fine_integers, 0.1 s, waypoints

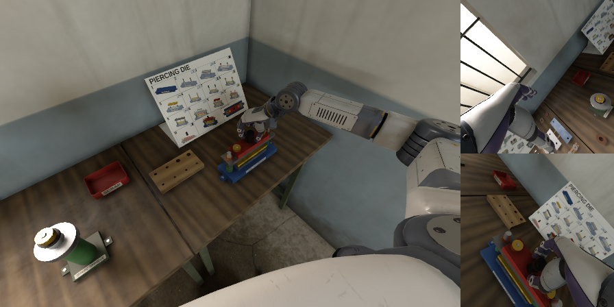R 574 -272 992, 0 0 -100, 75 67 -1, 33, tips 14 23 124, 24 70 125, 6 70 125, -10 40 61, -22 40 54. L 358 515 1380, 0 0 -100, -100 0 0, 96, tips 15 12 123, 21 -106 124, 4 -106 125, -13 -107 122, -28 -104 102. Base. Head -20 51. Camera 122 -27 1517, 60 -22 -77, -35 -94 0
57420,-27171,99182,-12838,-28664,80,3251,1433,2280,12442,2403,7048,12537,633,7014,12484,-999,4036,6072,-2189,4013,5428,35761,51502,137995,-22207,22218,4,9600,1503,1198,12309,2111,-10565,12424,399,-10619,12530,-1255,-10691,12154,-2815,-10436,10223,0,0,0,-3542,8832

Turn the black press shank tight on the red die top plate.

57456,-27118,99265,-10082,-29772,106,3217,1367,2313,12446,2364,7067,12503,630,7018,12489,-1003,4049,6213,-2081,3878,5734,35855,51472,137993,-22209,22217,10,9600,1500,1197,12309,2112,-10565,12424,399,-10619,12530,-1257,-10691,12154,-2817,-10436,10223,0,-4,-2,-3534,8832
